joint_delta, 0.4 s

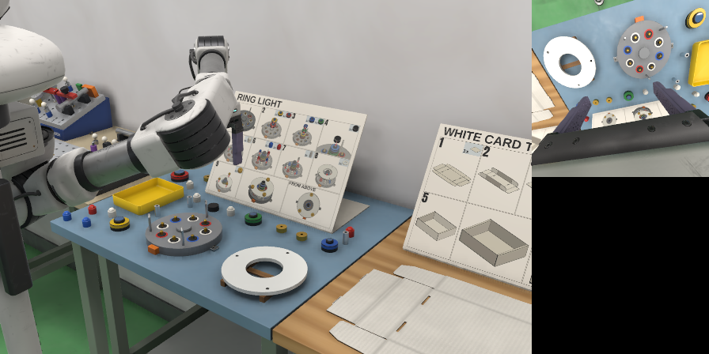R joints 73 111 -73 112 -64 97 -136, 648 -86 226, 0 0 -100, 0 100 0, 110. Torso joints 594. Base. Camera -219 -927 668, 72 58 -38, 62 -78 -2

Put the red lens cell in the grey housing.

R477500488496495491517500 B500500500
